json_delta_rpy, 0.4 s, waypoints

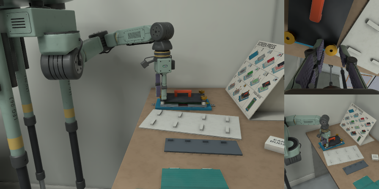R 505 238 65, 0 -1 -100, 50 -86 1, 32. Base. Camera 762 -627 339, -36 89 -29, 93 36 -4

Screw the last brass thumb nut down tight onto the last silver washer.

{"arm": {"position": {"x": 1.1, "y": 0.7, "z": -0.1}, "rotation": {"roll": 0.3, "pitch": 0.3, "yaw": 51.2}}}
